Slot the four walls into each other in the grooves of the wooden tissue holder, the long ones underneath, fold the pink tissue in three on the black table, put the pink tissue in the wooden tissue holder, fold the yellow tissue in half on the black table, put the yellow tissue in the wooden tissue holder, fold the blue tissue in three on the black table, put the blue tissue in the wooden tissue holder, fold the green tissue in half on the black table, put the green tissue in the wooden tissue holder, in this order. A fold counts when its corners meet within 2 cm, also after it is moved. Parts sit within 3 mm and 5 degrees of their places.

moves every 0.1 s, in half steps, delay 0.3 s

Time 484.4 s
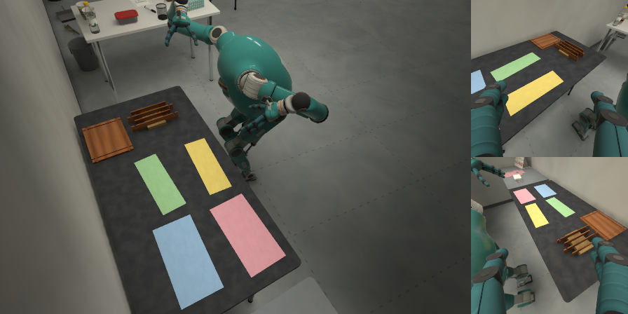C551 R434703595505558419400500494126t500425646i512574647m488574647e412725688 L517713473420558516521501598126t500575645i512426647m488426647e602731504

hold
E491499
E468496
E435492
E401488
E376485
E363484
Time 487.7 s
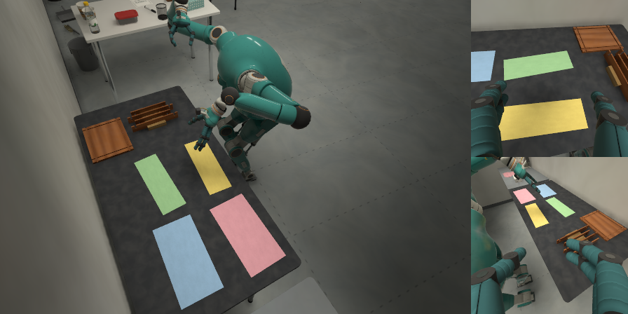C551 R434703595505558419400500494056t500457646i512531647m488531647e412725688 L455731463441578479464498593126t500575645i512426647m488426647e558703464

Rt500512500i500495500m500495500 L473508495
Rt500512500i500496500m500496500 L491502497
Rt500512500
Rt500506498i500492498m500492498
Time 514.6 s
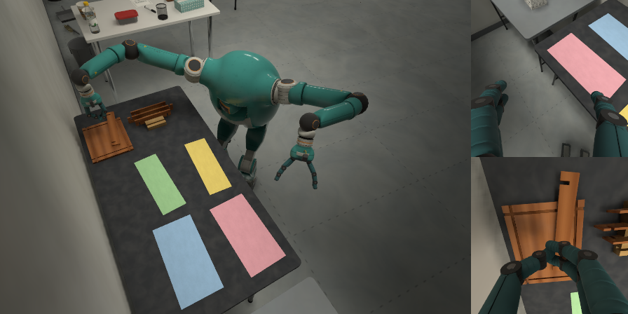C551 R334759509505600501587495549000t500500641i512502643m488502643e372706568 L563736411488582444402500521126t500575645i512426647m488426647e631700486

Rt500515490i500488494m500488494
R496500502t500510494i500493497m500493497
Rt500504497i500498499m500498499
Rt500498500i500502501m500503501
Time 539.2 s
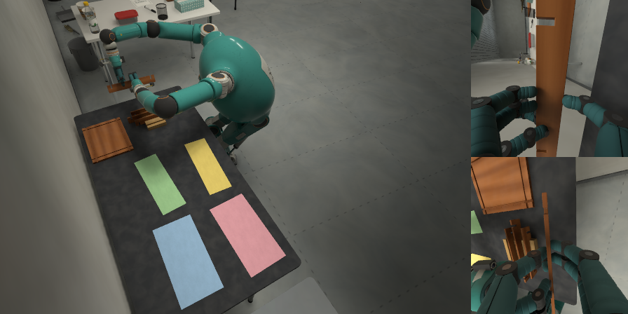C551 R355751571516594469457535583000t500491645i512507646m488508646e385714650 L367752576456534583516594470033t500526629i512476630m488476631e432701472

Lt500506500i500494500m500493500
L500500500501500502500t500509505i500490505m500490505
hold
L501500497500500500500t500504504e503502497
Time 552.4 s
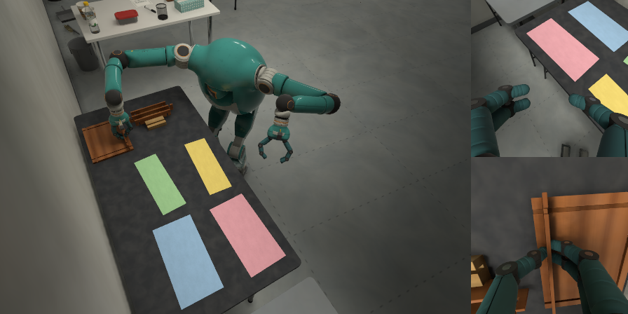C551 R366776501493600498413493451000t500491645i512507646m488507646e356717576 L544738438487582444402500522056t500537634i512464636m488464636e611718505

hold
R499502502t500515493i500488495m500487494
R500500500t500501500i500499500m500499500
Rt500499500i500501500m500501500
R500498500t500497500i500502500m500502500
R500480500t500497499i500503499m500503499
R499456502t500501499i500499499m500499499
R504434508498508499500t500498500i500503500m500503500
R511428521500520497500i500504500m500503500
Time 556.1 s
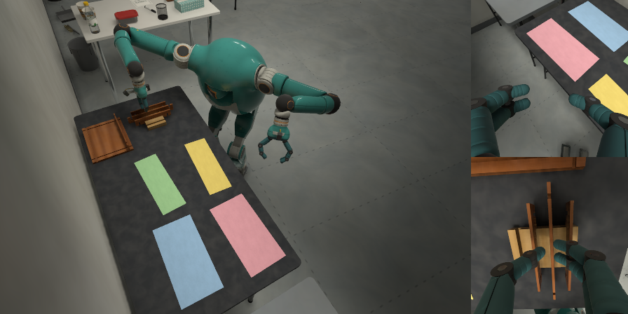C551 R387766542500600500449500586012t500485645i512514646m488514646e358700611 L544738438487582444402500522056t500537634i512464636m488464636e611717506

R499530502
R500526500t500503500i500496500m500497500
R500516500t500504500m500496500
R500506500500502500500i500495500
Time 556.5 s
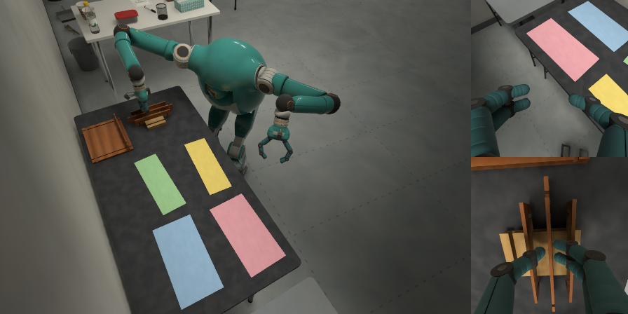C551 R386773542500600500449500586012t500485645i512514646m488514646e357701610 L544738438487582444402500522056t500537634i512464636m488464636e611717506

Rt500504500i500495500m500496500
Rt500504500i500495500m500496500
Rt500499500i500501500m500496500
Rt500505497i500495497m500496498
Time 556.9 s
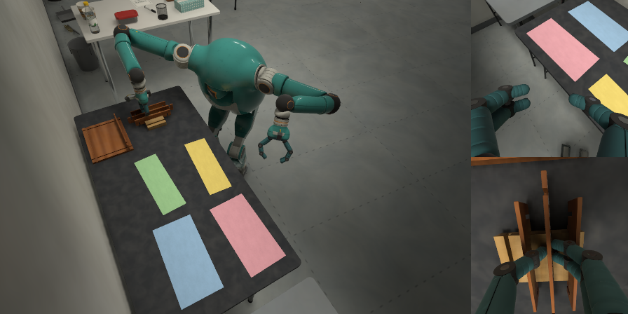C551 R386775542500600501450500586004t500489645i512510647m488511646e357702610 L544738438487582444402500522056t500537634i512464636m488464636e611717506

Rt500517491i500486493m500488494
Rt500527484i500478489m500481490
R500498500t500528482i500477488m500479488
R500484500t500527483
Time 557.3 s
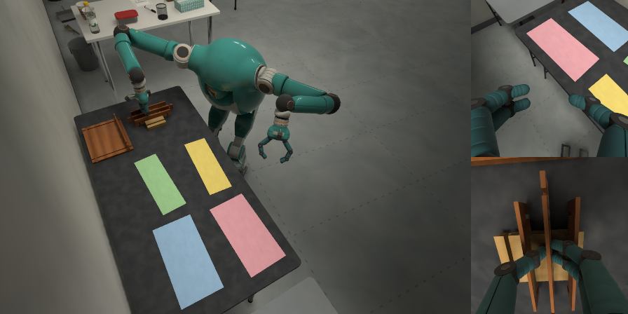C551 R386775543500600500450500586001t500490645i512508646m488509646e357702610 L544738438487582444402500522056t500537634i512464636m488464636e611717506

R500466500
R500448500t500526484m500479489
R497438498500502500500
R478446483501516498500
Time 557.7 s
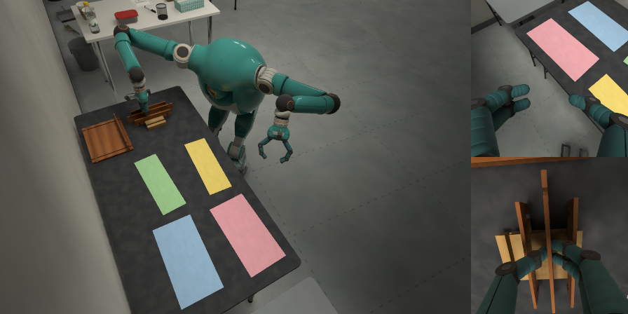C551 R386772543500600500450500586000t500492644i512508646m488508646e358701611 L544738438487582444402500522056t500537634i512464636m488464636e611717506

R456462469501532498500
R435480453501546498500
R421492442501556498500
R414500437501562498500
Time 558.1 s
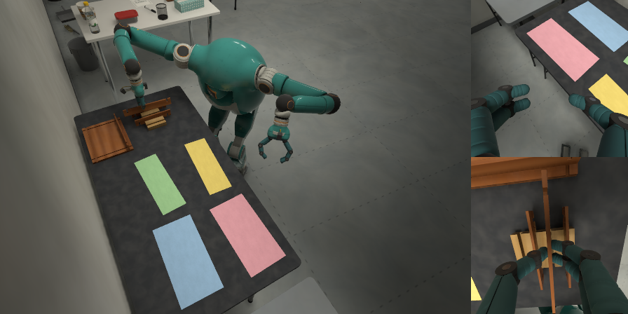C551 R382761539500600501460499592000t500492644i512508646m488508646e358700610 L544737438487582444402500522056t500537634i512464636m488464636e611717506

R412502438501562498500e492520448
R412500438501562498500e494518445
R414498437501562498500e496520439
R414500437500562500500e499518432
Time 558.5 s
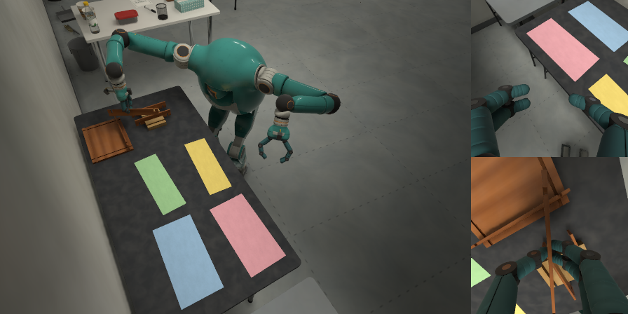C551 R364760526502600502503498600000t500492644i512508646m488508646e355705600 L544738438487582444402500522056t500537634i512464636m488464636e611717506

R414500437500562500500e503518427
R414498437502562501500
R414498437500562500500
R422500443500556500500
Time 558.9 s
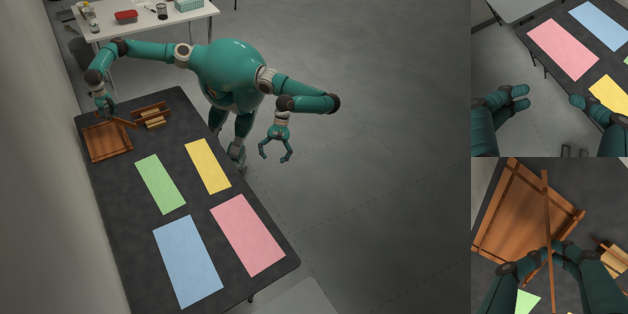C551 R346760513504600502547497588000t500492644i512508646m488508646e355709586 L544738438487582444402500522056t500537634i512464636m488464636e611718505

R430502450500550500500
R446514462502540501500
R462532471500528503500
R476544482500514503500
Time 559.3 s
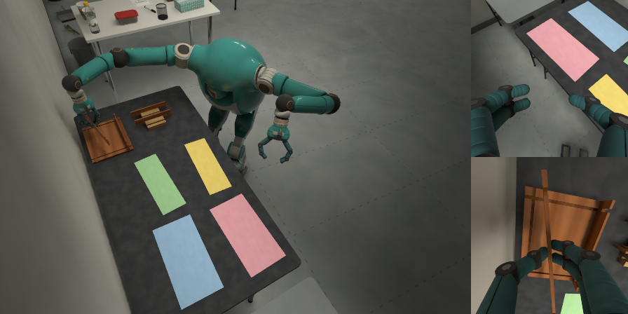C551 R329760501505600501579495561000t500492644i512508646m488508646e360712567 L544737438487582444402500522056t500537634i512464636m488464636e611717505

R490548493
R497534498499502502500
R500514500
hold
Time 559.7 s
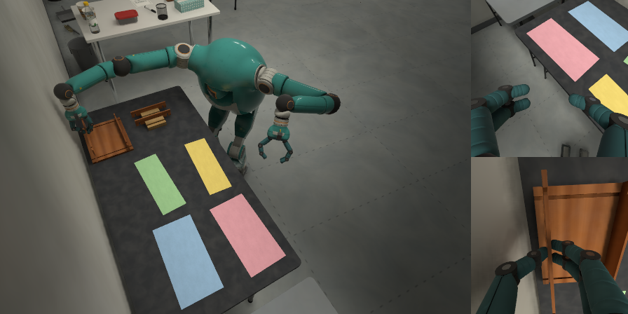C551 R324769497505600501586495551000t500492644i512508646m488508646e364715558 L544738438487582444402500522056t500537634i512464636m488464636e611718505

Rm500478488
hold
hold
hold
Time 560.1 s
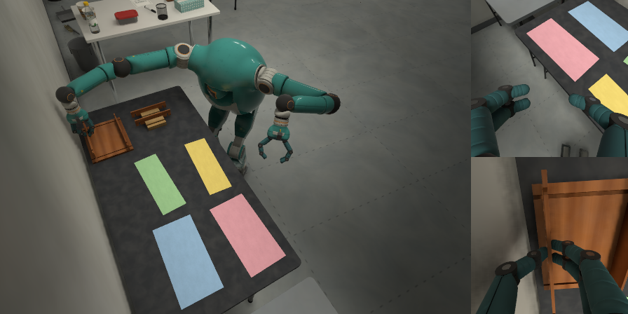C551 R324770497504600501587496550000t500492644i512508646m488508646e363716559 L544738438487582444402500522056t500537634i512464636m488464636e611718505

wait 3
R497512498503500500500
R495522496506500499500
R498522496
R498516499
R499514502
R500512500
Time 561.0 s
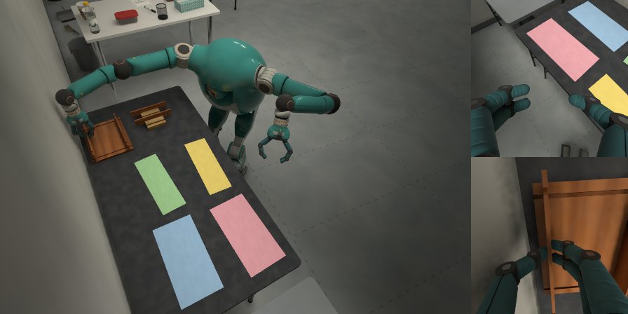C551 R323774496505600503586494550000t500492644i512508646m488508646e365718555 L544738438487582444402500522056t500537634i512464636m488464636e611718505

R500510500
R500510500
R500508500
hold
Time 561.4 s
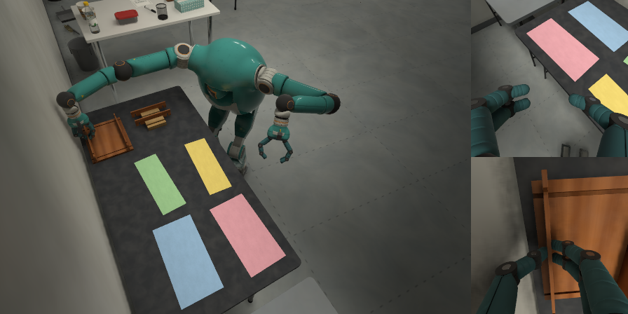C551 R323776497504600503586494550000t500492644i512508646m488508646e365719555 L544738438487582444402500522056t500537634i512464636m488464636e611718505

hold
Rt500525485
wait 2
R500504500t500513494i500488495m500488495
R500502500t500501500i500499500m500499500
Rt500499500i500501500m500501500
R500498500t500498500i500503500m500503500
R500482500t500497499i500503499m500503499
R502460501500498500500t500501499i500499499m500499499
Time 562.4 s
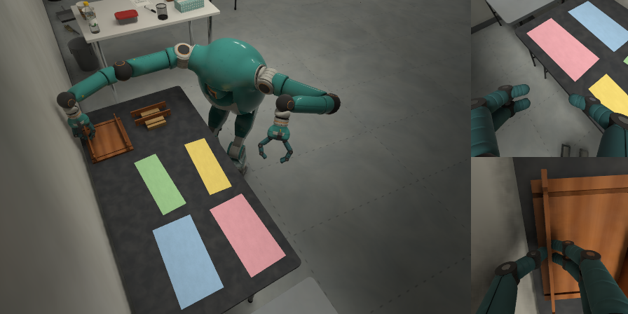C551 R323776497504600503587495550003t500490645i512509646m488510646e365719555 L544738438487582444402500522056t500537634i512464636m488464636e611718505

R508434506500494500500t500499500i500501500m500501500
R519422512500488500500t500499501i500502501m500502501
R535446519500478500500t500497501i500503501m500503501
R551480529499468502500t500497501
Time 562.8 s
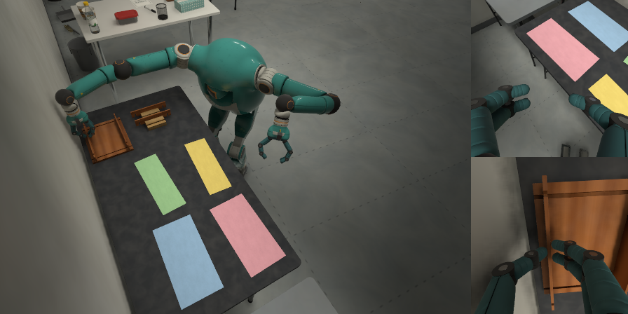C551 R324768497504600503586495552005t500489644i512511646m488511645e364715556 L544738438487582444402500522056t500537634i512464636m488464636e611718505

R561498536499460502500i500502500
R573500543498450499500m500501500
R586500548498442499500
R594500551498440499500
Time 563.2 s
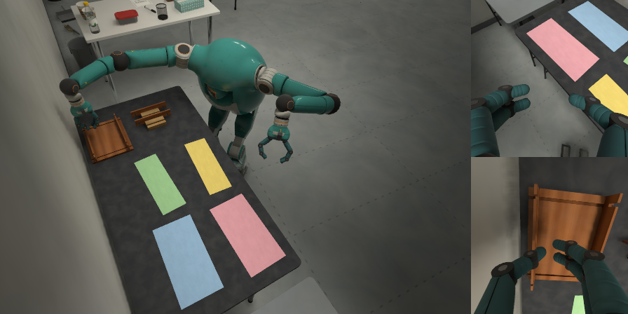C551 R334761503502600503573496569011t500486645i512513646m488513646e358712570 L544738438487582444402500522056t500537634i512464636m488464636e611718505

R596500553498440499500
R594502551498438499500
R594502551497438500500
R594502551497438500500t500499500
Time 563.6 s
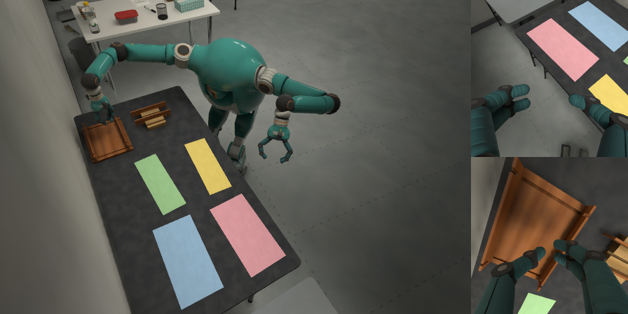C551 R352761513501600503537497593012t500485645i512514646m488514646e355710586 L544737438487582444402500522056t500537634i512464636m488464636e611718505

R593500553498440499500
R591500552500440500500
R591502549500440500500
R582502545498446499500
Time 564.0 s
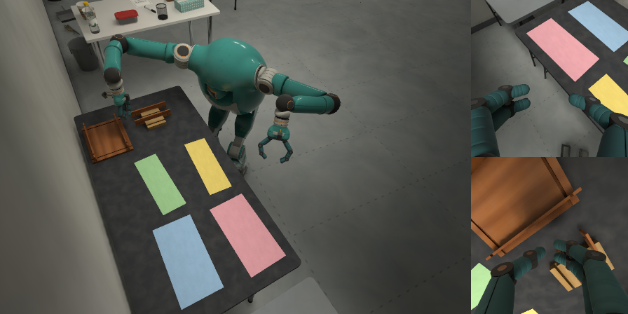C551 R372761525500600501493499600012t500485645i512514646m488514646e355706597 L544738438487582444402500522056t500537634i512464636m488464636e611718505

R567504538498456499500e505486514
R543516526500472500500
R523524513501484498500
R508520503
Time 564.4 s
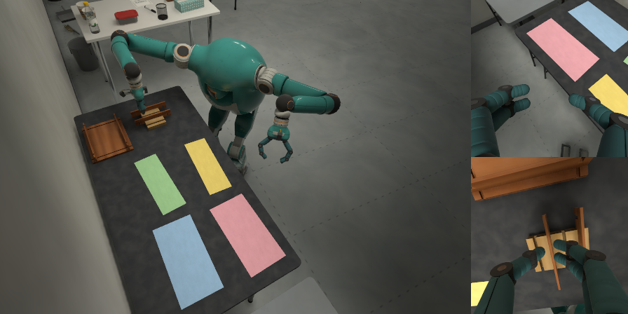C551 R389761535500600500455500589013t500484645i512514646m488514646e356703602 L544737438487582444402500522056t500537634i512464636m488464636e611718505

hold
hold
hold
R500500500
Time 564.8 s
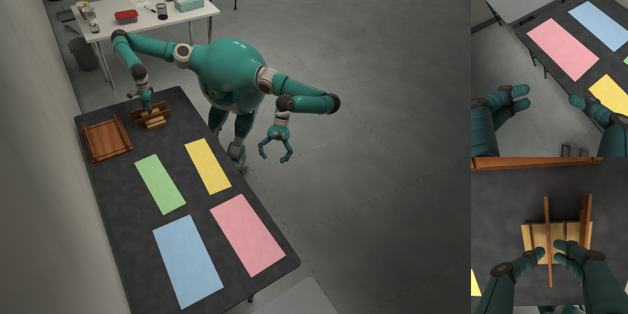C551 R392765536500600500449500586013t500484645i512514646m488514646e356704602 L544738438487582444402500522056t500537634i512464636m488464636e611717505

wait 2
R501514498
R502526497499500502500
R502534497
R500534497
R498530499
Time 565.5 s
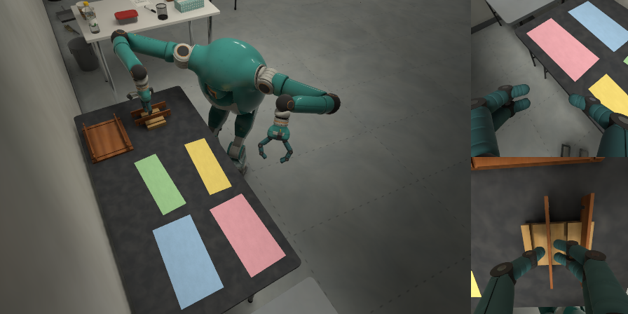C551 R392767536500600500449500586013t500484645i512514646m488514646e356705601 L544738438487582444402500522056t500537634i512464636m488464636e611718506

R500526500t500503500i500496500m500496500
R502516501t500504500
R500506500i500496500m500496500
Rt500504500i500495500m500495500
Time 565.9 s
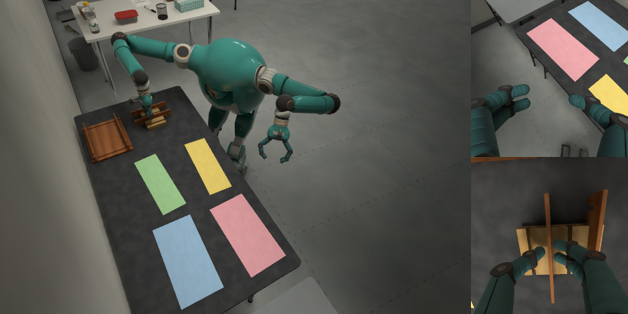C551 R393774536500600500449500586012t500485645i512514646m488514646e355707600 L544738438487582444402500522056t500537634i512464636m488464636e611718505

Rt500504500
Rt500499500i500495500m500498500
Rt500510495i500492496m500492496
Rt500521488i500484491m500484491
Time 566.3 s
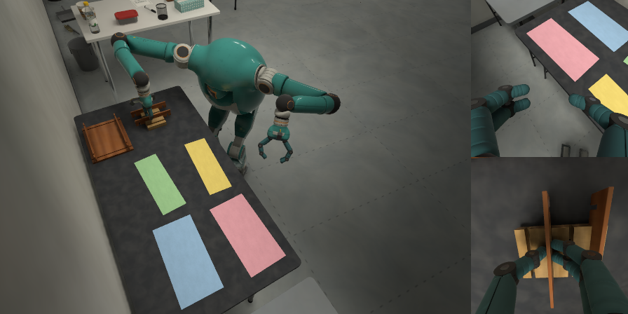C551 R393775536500600500449500586004t500489646i512509647m488509647e355707600 L544738438487582444402500522056t500537634i512464636m488464636e611718505

Rt500530481i500478487m500478487
Rt500528483m500479489
R500490500
R500474500m500479489
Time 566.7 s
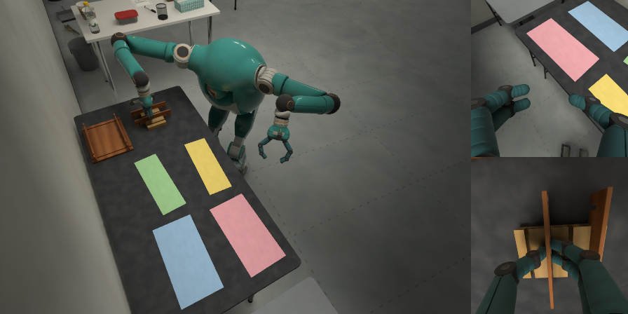C551 R393775536500600500449500586000t500490644i512507646m488507646e355707600 L544738438487582444402500522056t500537634i512464636m488464636e611718506

R500456500
R500442500
R488442483
R470452454
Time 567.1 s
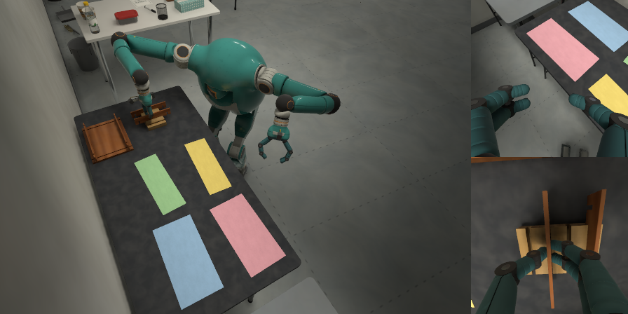C551 R393770535500600500449500586000t500491644i512507646m488508646e355706601 L544738438487582444402500522056t500537634i512464636m488464636e611718505

R453472429e498510446
R444488415503500500500
R439496408
R437500407502500501500
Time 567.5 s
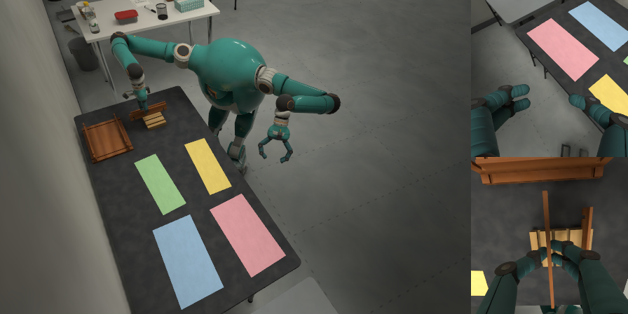C551 R387760527500600500449500586000t500491644i512507646m488508646e355706595 L544738438487582444402500522056t500537634i512464636m488464636e611718505

R436500409
R437500407500500503500
R437498407
R437500407500500503500e531504410
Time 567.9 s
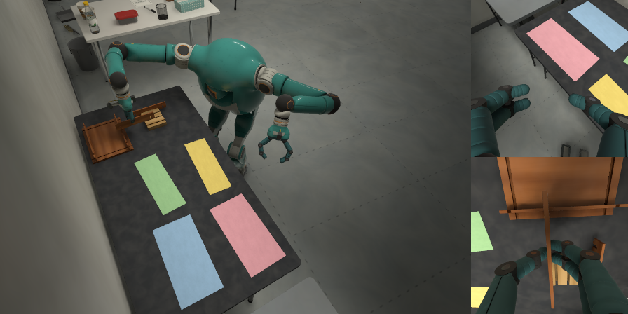C551 R374760507500600502449498586000t500491644i512507646m488508646e356711578 L544737438487582444402500522056t500537634i512464636m488464636e611718505

R439500411
R444498415500500503500
R452506428
R466520452
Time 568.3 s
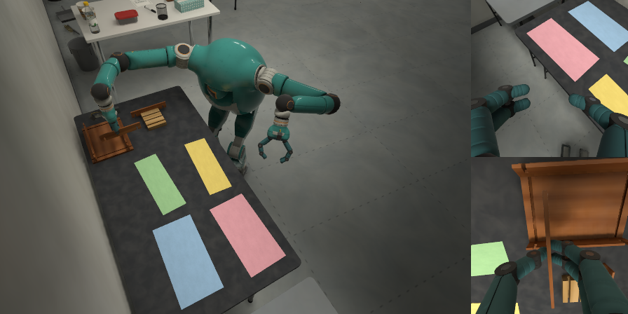C551 R361759488500600504449497586000t500491644i512507646m488508646e363713560 L544738438487582444402500521056t500537634i512464636m488464636e611718505

R481526475
R492518491
R497506498
hold
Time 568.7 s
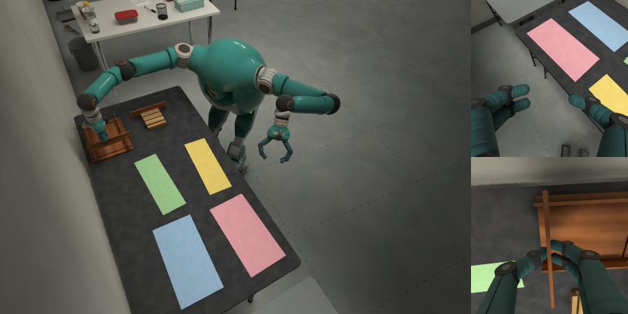C551 R354763477500600504449496586000t500491644i512507646m488508646e371714547 L544738438487582444402500522056t500537634i512464636m488464636e611718505

hold
hold
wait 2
R498510496503500500500
R495520494504500501500
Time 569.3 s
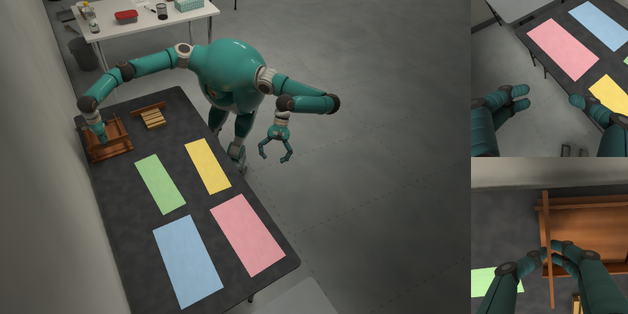C551 R353763477499600504449496586000t500491644i512507646m488508646e371714547 L544738438487582444402500522056t500537634i512464636m488464636e611718505

R496526495504500501500
R498528499
R500524500
R500516500
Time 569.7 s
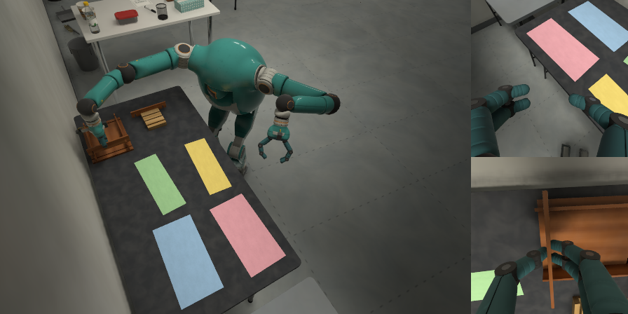C551 R353767476499600506449494586000t500491644i512507646m488508646e372715544 L544738438487582444402500522056t500537634i512464636m488464636e611718505

R500512500
R500512500
R500514500
R500516500500502500500
